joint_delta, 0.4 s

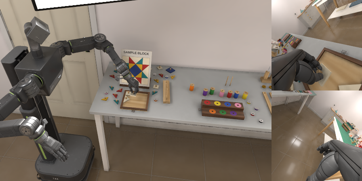R joints 103 114 -89 118 -99 68 -164, 356 -522 220, 0 0 -100, 98 -21 0, 81, tips 13 -10 103, 18 89 104, 3 90 105, -11 90 102, -24 88 86. L joints 91 38 -107 88 66 -45 45, 620 134 89, -1 0 -100, -94 33 1, 5, tips 13 -30 105, 20 -48 105, 5 -48 106, -8 -35 50, -18 -34 45. Torso joints 737. Base. Camera 845 -1132 1200, -12 75 -65, 99 15 -1

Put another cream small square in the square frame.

R500501501501501501500500t500500500 L448317529238530504481495t500494498i500502500m500503498r500500501l500500501 B500500500
